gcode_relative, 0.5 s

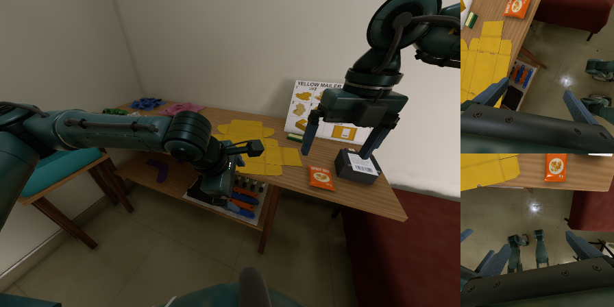R 407 -182 266, 0 0 -100, 0 -100 0, 110. L 388 22 157, 36 -35 -86, -91 5 -40, 110. Base. Camera 116 10 456, 80 9 -59, 11 -99 0

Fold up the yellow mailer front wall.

T2 G91 G1 X-33.5 Y44.1 Z-25.0 A14.7 B6.1 C8.3 S110.0
